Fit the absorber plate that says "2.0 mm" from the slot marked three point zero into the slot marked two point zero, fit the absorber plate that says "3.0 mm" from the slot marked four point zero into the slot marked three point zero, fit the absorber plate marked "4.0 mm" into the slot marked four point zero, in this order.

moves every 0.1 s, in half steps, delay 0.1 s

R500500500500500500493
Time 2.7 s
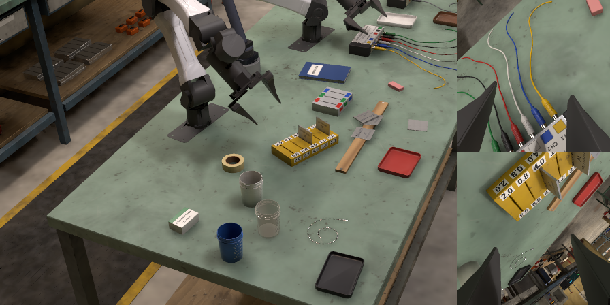C535 R514722613563570467577451541075 L602723739563554444424559471075

R510500508498498504500
R526500519496496512488
R545502535490494522500
R565502547486492530484
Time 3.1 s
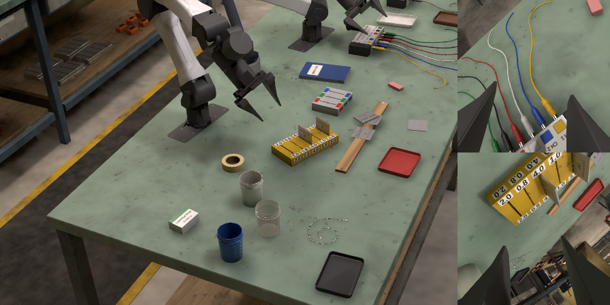C535 R517723616560573467578456544056 L602723739563554444424559471075

R579506559482488535500
R589514564479488539490
R585520565481488538500
R572522559483490534496
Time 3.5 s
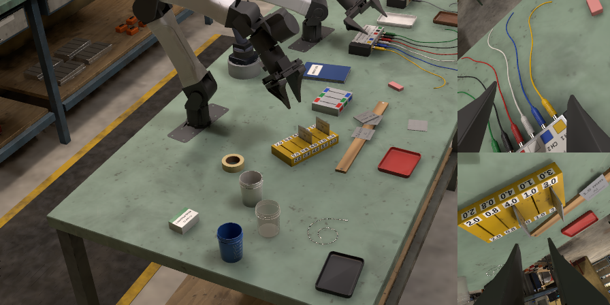C535 R533726627544581462582481554030 L602723739563554444424559471075

R553520547486492527500
R540516534491494520500
R527512521496496512500
hold
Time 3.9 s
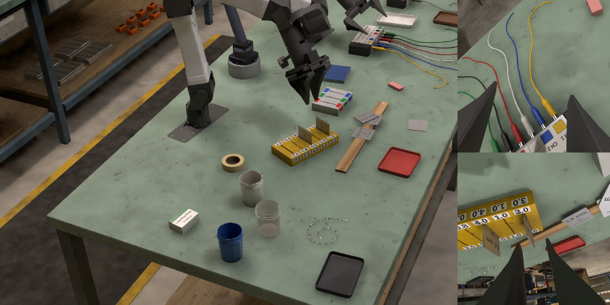C535 R542730636533584458580499560026 L602723739563554444424559471075

hold
hold
R507504481499500503500
R514512458500498504496
R521526440503496505500
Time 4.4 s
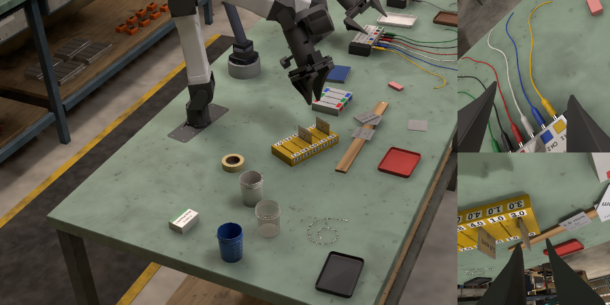C535 R543731635532585458580500560026 L602723738563554444424559471075

R524536433503496505496
R525546445
R522548463501498502497
R517540478
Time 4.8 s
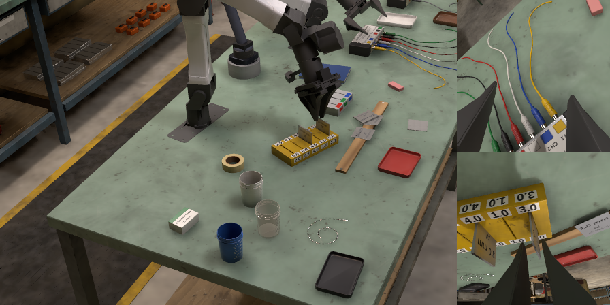C535 R546738624528587460579503562018 L602723739563554444424559471075

R508534486
R502524492
R498518497
hold
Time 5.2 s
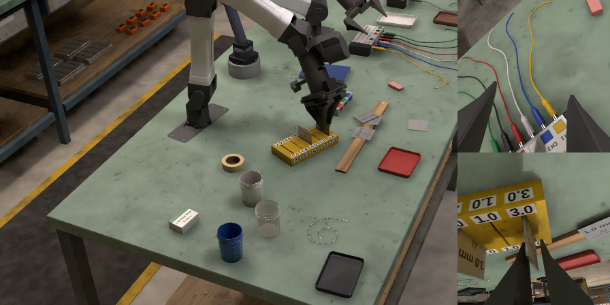C535 R549742621529587459578503562015 L602723739563554444424559471075

R497512499503498501485
hold
hold
R496510500501500502500
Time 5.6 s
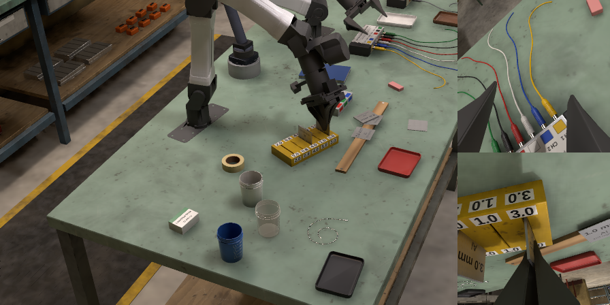C535 R549742621529587460578502562002 L602723739563554444424559471075

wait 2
R499492498
R499474498500500500500
R502450499
R501428497
R489408486497500495500
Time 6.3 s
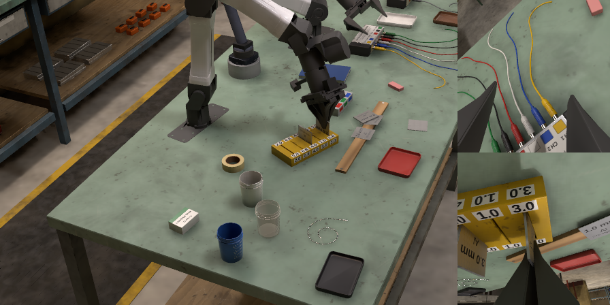C535 R549740621528587460578503562001 L602723739563554444424559471075

R475404475495500492500
R451430451491500489500
R429464431487500487500
R414490422484498486500
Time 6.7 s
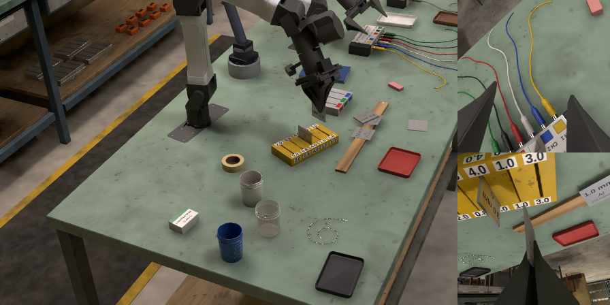C535 R545725616532585457578502562001 L602723739563554444424559471075

R417508427485498488500
R441530447488498489500
R466550472490498492500
R484552489
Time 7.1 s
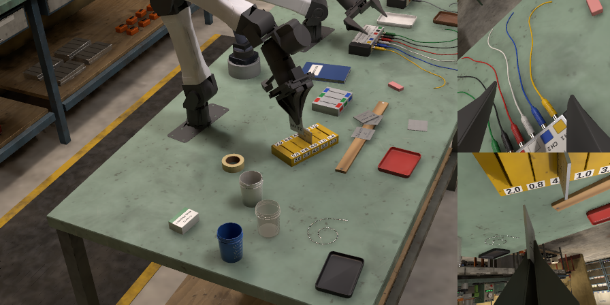C535 R530726602538577449579502562001 L602723739563554444424559471075

R494542499494498499500
R499522498
R499512498
hold
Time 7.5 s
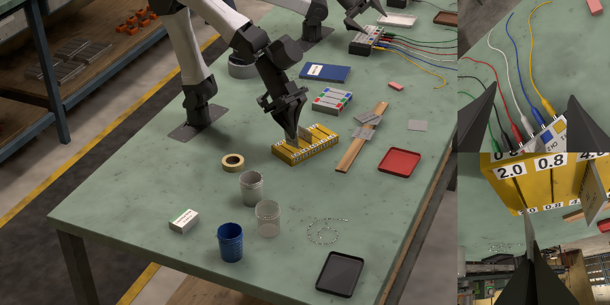C535 R528734601539575447579503562001 L602723739563554444424559471075

hold
R499508503500498500500
R501514506
R500520507500496500500
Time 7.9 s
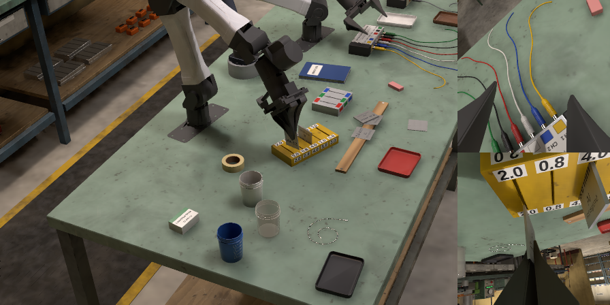C535 R528735601539575447578503562001 L602723739563554444424559471075

R501522509
R495518508
R490514506502498499500
R482512509503500501500
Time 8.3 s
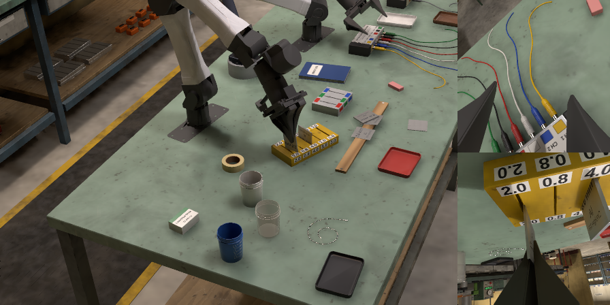C535 R527737602540575447578503563001 L602723739563554444424559471075

R476516515505500504500
R470516516
R469516519
R473512521503500505500
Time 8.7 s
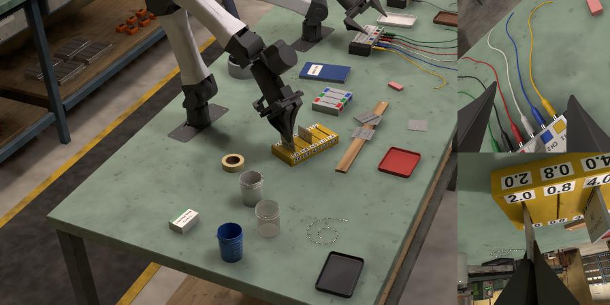C535 R525738603541575448578502563001 L602723739563554444424559471075

R478512521503502508500
R484514512509502511500
R495514503516502514500
R498518501521500518500
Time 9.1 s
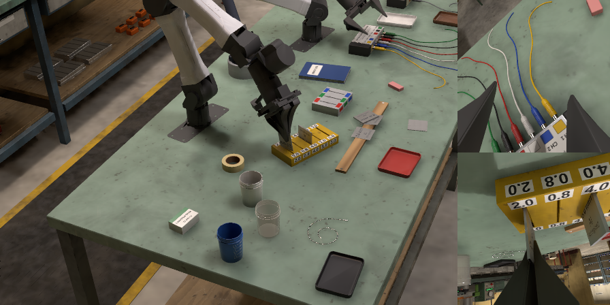C535 R524738605540576448578501562001 L602723739563554444424559471075

R498520501519498516500
R499518498517498513500
R499516498516500511500
R502514499514500510500
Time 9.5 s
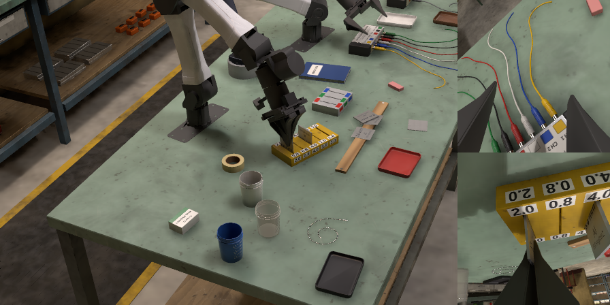C535 R525741604533584457578501563001 L602723739563554444424559471075

R502510499510500508500
hold
hold
R500504500503500501512
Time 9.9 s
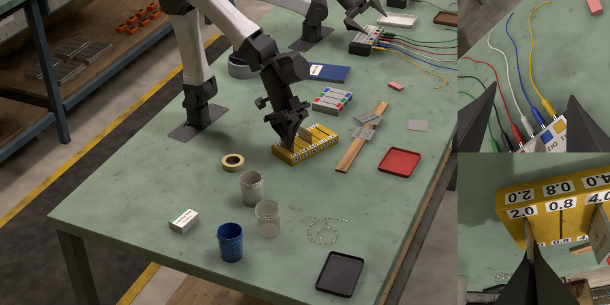C535 R525742604530587460578502563001 L602723739563554444424559471075

R501498502500500500515
R500482504
R501462509499500498505
R502438515
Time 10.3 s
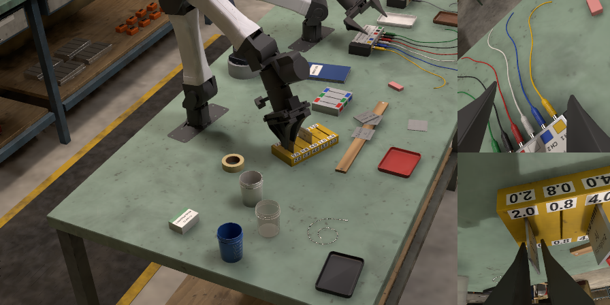C535 R525742604529587461578502563021 L602723739563554444424559471075

R509426525
R521452546497502499500
R531488565497502502503
R535502563
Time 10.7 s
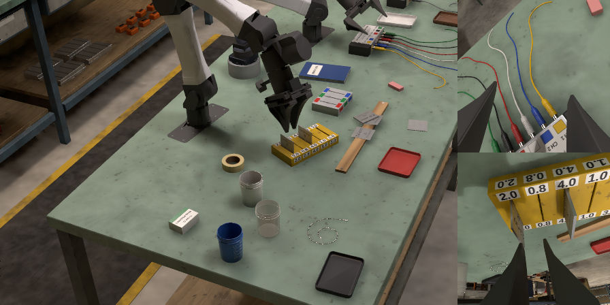C535 R527733611530587460578502563024 L602723739563554444424559471075

R530500545497502499500
R518500524
hold
hold
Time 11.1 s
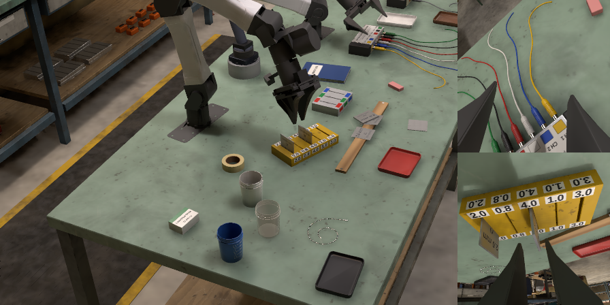C535 R532733619530586459578502562024 L602723739563554444424559471075

hold
R509504492500500500500
R516512483502500499496
R521522477
R521530473500500500497
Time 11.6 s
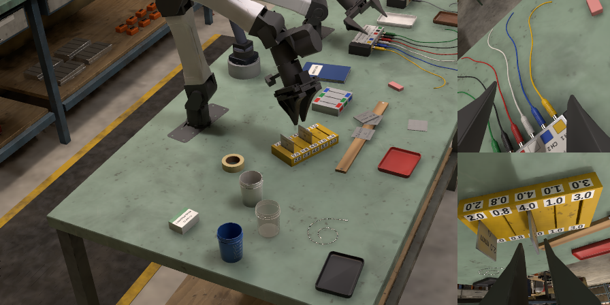C535 R533735618530587460578502563020 L602723739563554444424559471075

R519534474
R513534480
R509530488
R503526493
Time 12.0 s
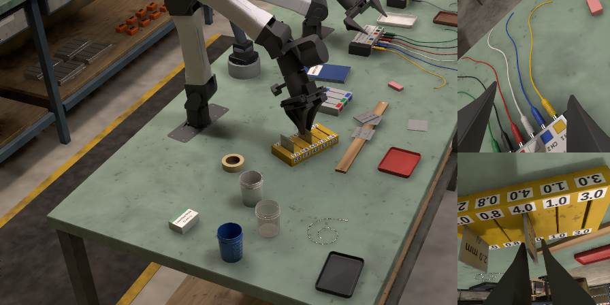C535 R536740614530586459578502562017 L602723739563554444424559471075

R500522496
R499514498503500501497
R497510499503500501497
R497510499501500502486
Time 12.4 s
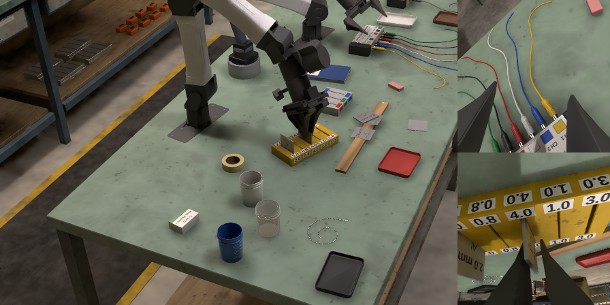C535 R537742613530586459578502562014 L602723739563554444424559471075

hold
R499510503503498501500
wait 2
R502492499502500499500
R502476499499500498500
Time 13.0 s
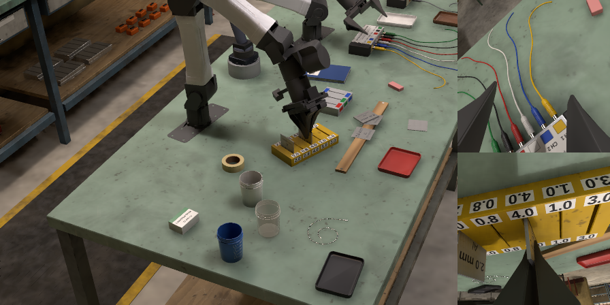C535 R537742613530586459578503562002 L602723739563554444424559471075

R504458500
R508444502
R526434507493500493500
R547436518484500486500
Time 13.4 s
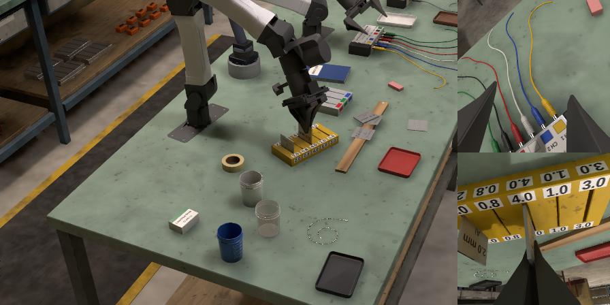C535 R537736613529586459578503562002 L602723739563554444424559471075

R563464529478498483500
R565494533477500481500
R549516522481500484500
R522532510488500491500
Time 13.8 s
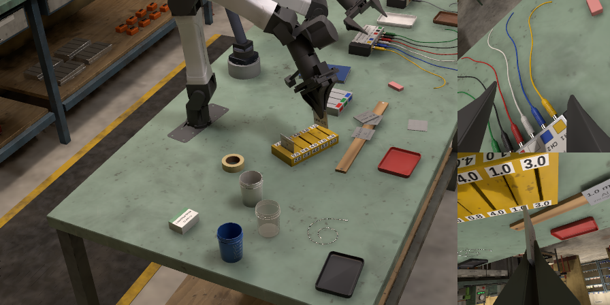C535 R549731618539576448578503563002 L602723739563554444424559471075

R502530503
hold
R501510502
hold
hold
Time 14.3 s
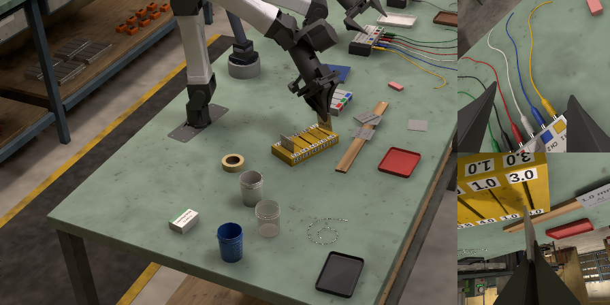C535 R550734619540574446578504563002 L602723738563554444424559471075

R501510502
R501516502
R503522501498502501500
R504526502
R503524508500502500500
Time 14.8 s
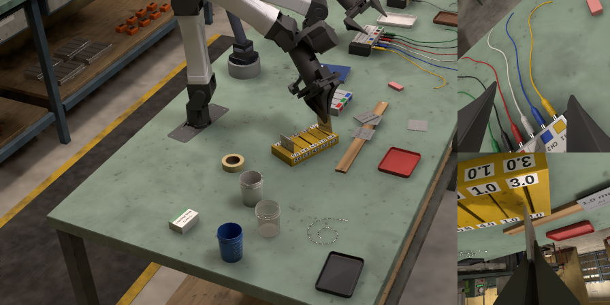C535 R550736619540574446578504563002 L602723739563554444424559471075

R498522513503500501500
R492520517
R487514517
R488508519499502503500
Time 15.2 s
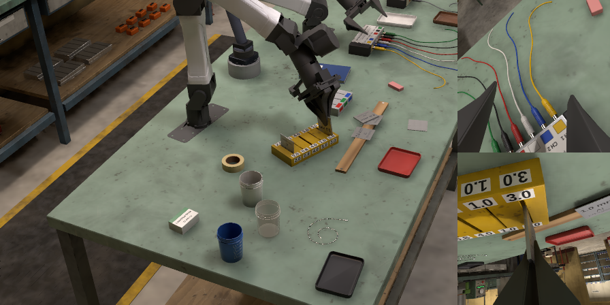C535 R550738620540574446578503562002 L602723739563554444424559471075

R489502521
R489502521500500500500
R490502518503500501500
R492504510509500504500
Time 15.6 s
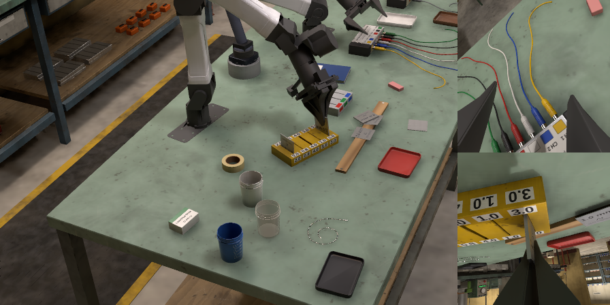C535 R548739622538574445579505561002 L602723738563554444424559471075

R495506503518500510500
R496510498522500512500
R501516497521498515500
R501520497517498513500
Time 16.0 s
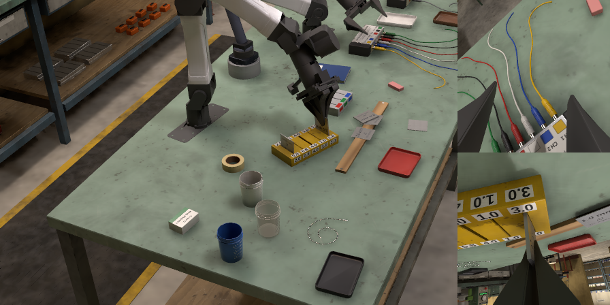C535 R548740622536579449579503561002 L602723739563554444424559471075

R502520496515500512500
R502514496511500510500
R502514496510500508500
R502514496
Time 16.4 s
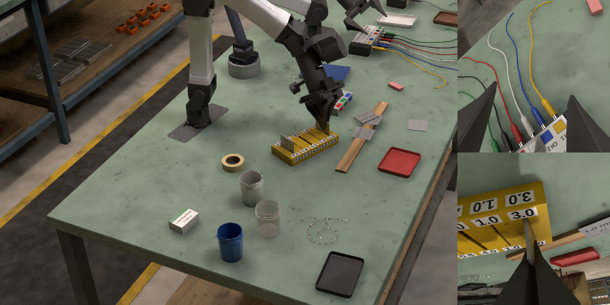C535 R549742621531585457579503562002 L602723739563554444424559471075

hold
hold
R501508497501500502511
R502500499500500500514
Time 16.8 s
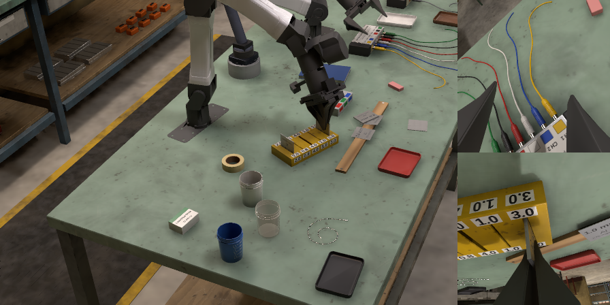C535 R549742621530586458579503562002 L602723739563554444424559471075

R502484503
R504464510499500498509
R507440512498502497500
R517424520497504492514
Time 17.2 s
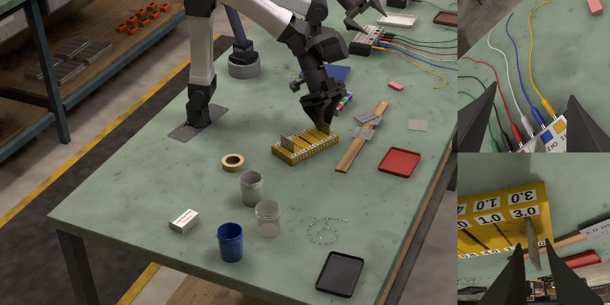C535 R548741622529586458578504562025 L602723739563554444424559471075

R539438537496508490500
R558466556497514488510
R570490567497518488500
R572508566498518489509
